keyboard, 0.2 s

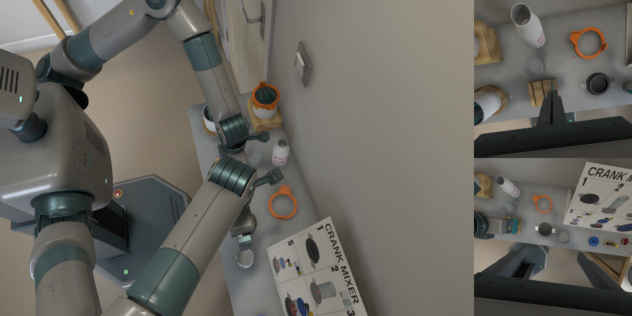R -26 764 190, 0 100 0, 24 0 -97, 128. L -36 963 406, 0 100 0, 25 0 -97, 2. Camera 1062, -3 91 42, 100 3 0

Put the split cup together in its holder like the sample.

L> r29 x2
